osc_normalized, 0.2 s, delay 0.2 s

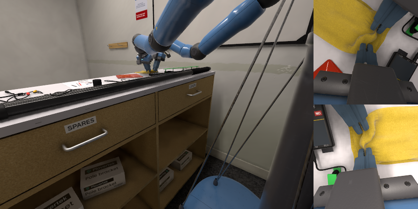R 708 -232 930, 13 33 -94, 99 -7 11, 4. L 711 -168 931, 19 -52 -83, -97 -25 -7, 3. Camera -39 567 1041, 64 -69 -34, -74 -67 -2

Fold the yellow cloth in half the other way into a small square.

[-0.010, -0.001, 0.013, -0.005, -0.023, 0.004, 1.00, -0.010, -0.002, 0.016, 0.005, -0.002, -0.009, 1.00]
